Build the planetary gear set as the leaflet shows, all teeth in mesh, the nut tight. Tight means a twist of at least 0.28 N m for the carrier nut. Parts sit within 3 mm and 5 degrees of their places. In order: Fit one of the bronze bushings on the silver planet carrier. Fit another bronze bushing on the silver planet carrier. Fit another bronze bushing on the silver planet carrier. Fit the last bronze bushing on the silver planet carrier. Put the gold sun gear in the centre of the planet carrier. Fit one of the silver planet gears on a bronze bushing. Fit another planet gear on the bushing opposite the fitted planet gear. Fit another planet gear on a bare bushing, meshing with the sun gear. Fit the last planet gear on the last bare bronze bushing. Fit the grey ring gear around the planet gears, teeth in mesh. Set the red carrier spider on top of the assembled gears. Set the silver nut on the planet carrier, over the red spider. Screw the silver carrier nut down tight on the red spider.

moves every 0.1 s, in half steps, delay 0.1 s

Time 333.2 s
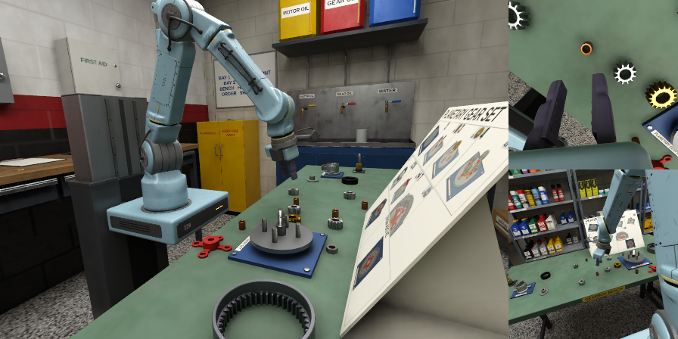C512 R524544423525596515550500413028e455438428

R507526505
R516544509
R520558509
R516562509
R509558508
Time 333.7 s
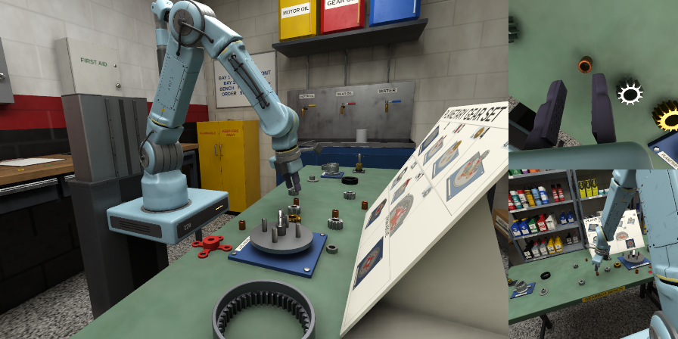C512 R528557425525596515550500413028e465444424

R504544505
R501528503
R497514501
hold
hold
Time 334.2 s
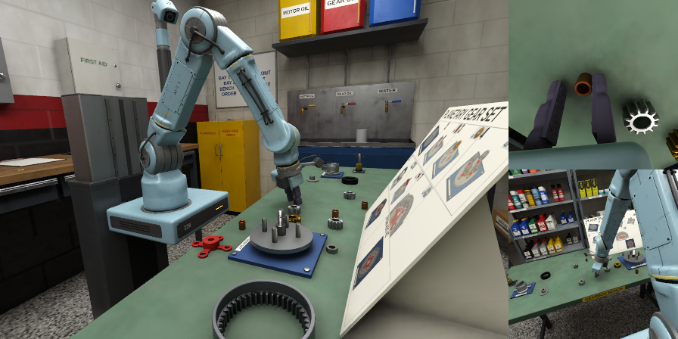C512 R528564426525596515550500413028e470448422

R500498500500500500472
hold
hold
hold
hold
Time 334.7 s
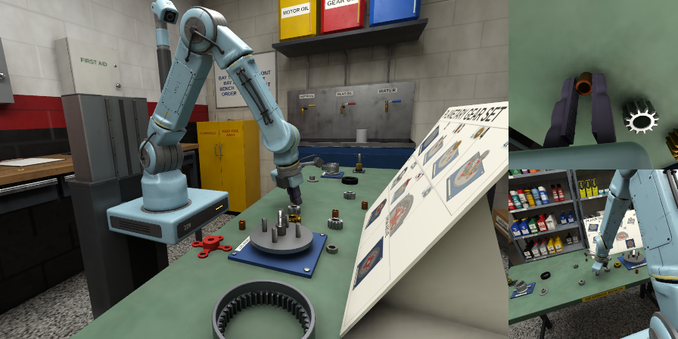C512 R528564426525596515550500413015e470447422

hold
hold
hold
R500490500
R501474498
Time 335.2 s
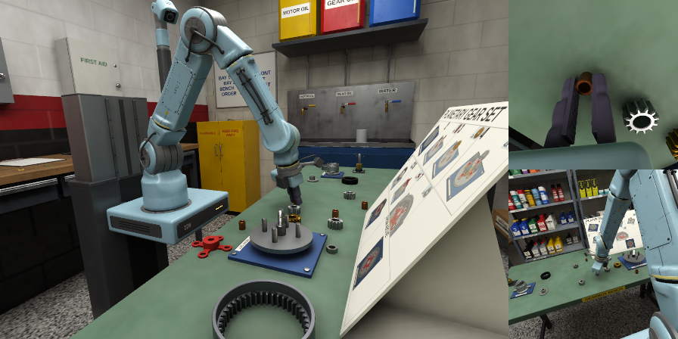C512 R528563426525596515550500413014e469447422

R499448494e465476512
R496432488500502500500e451470515
R488432465500504500500
R480448438500508500500
R474464414500510500500
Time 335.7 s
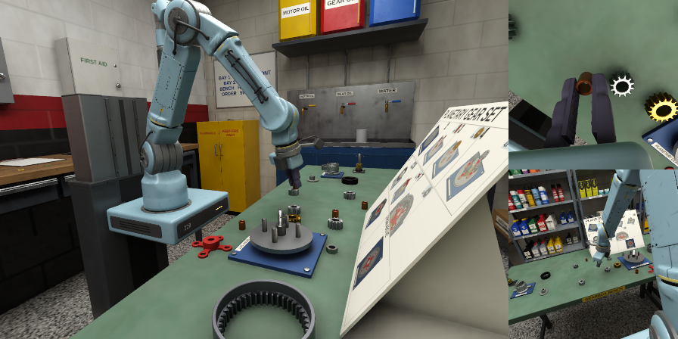C512 R526547418526596513547500412014e457440424

R468480405500510500500
R469486401500510500500
R469488404500512500500
R469488404500512500500e474508463
R467488402500510500500
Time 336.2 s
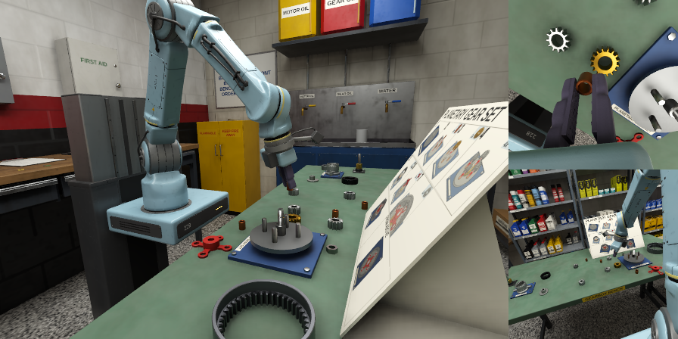C512 R517543392527596511538500407014e449441416

R467486402500510500500
R470486406500512500500
R469488404500512500500
R469488404500510500500
R474494421500508500500e487518467
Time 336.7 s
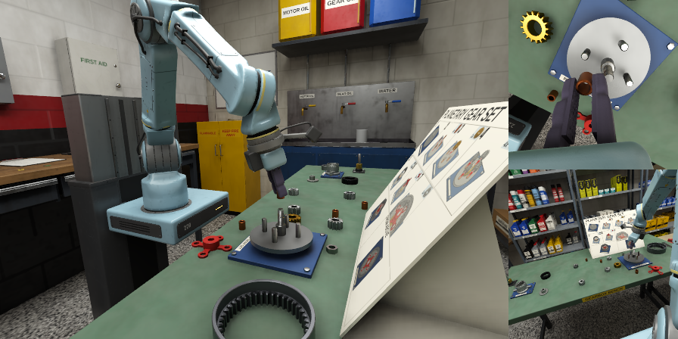C512 R509539365528596509528501404014e445445406

R480500438497508501500e489518470
R489512463e496514478
R497518486500502500500e503510485
R499514497
hold
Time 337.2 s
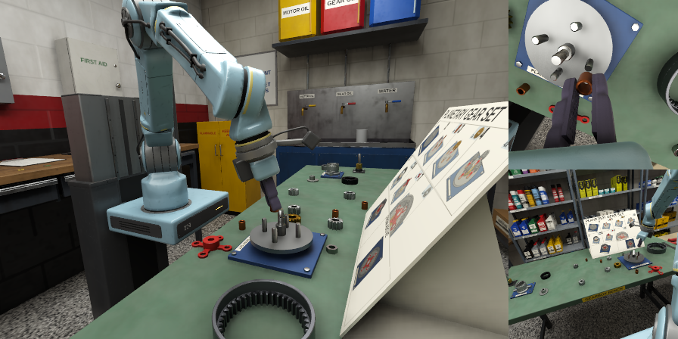C512 R506541356528596507524500403014e444448401

hold
R500500500
R500502500
R499510502
R498520503
R498530503
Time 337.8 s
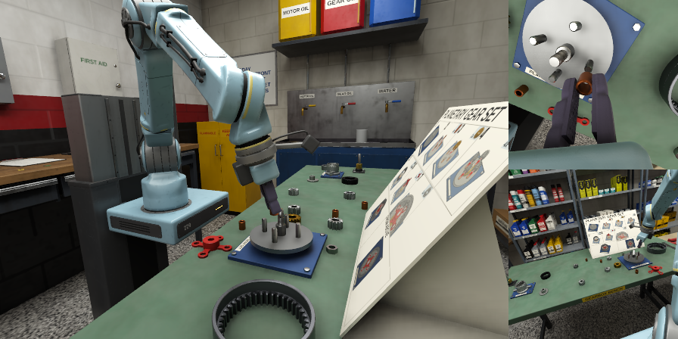C512 R505544356528596507524500403014e444449400

R500536500
R500530500
R500522500
R500524500
R500532500
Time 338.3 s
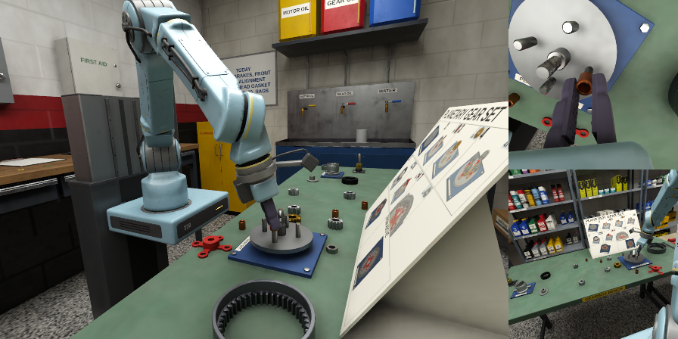C512 R505552356528596507524500403014e446452397

R500528500
R500522500
R500514500
hold
hold
R500504500500500500510
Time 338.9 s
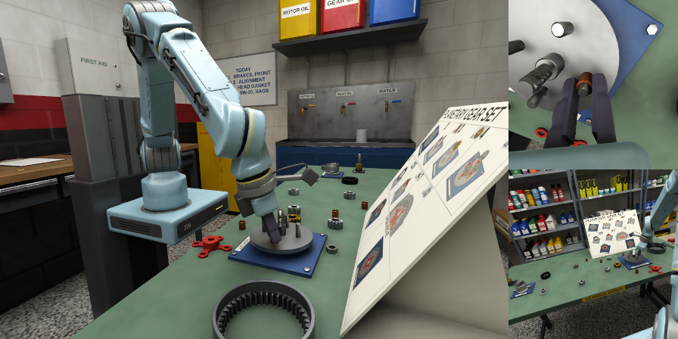C512 R506556356529596507524500403014e447454395

R500504500500500500506
hold
hold
hold
hold
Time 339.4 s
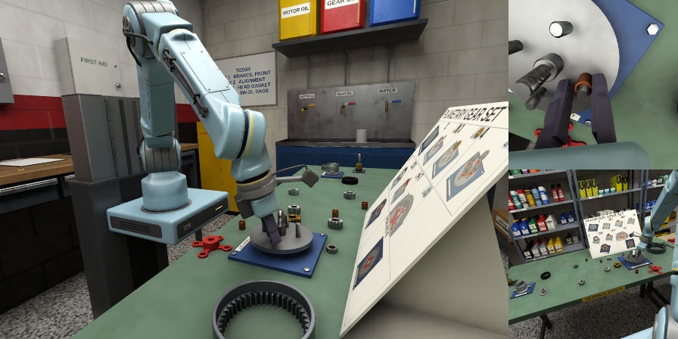C512 R505557356529596507524500403021e447454395

R500486500
R501470498
R501444498
R505428503500500500507
R522432520500502500500e496472534
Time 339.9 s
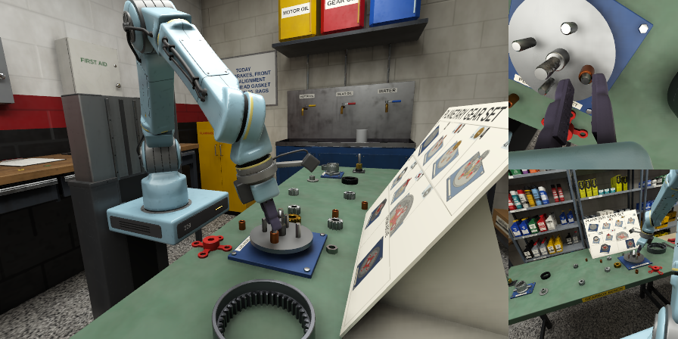C512 R506546356529596507524500403021e445449400

R543450537500504500500e511480534
R564476551501508498500e529488532
R580490564501510498500e542494534
R582500568500508500500e546498532
R582500568499508497500
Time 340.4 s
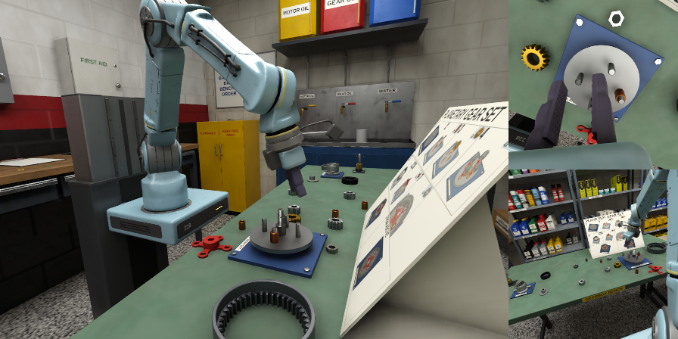C512 R523539371530595506518500402028e453446409

R582500571499510497500
R582500568499510497500
R582500568499508497500
R583500569501508498500
R582500568501510498500
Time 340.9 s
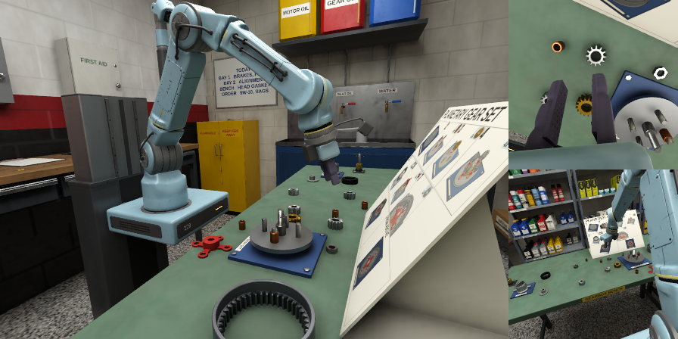C512 R546539390532595503509500400028e468448419

R582500568499510497500e551514535
R581500570499510497500e551518535
R578504566501508498500
R570518558500506500500
R555534547498506499500
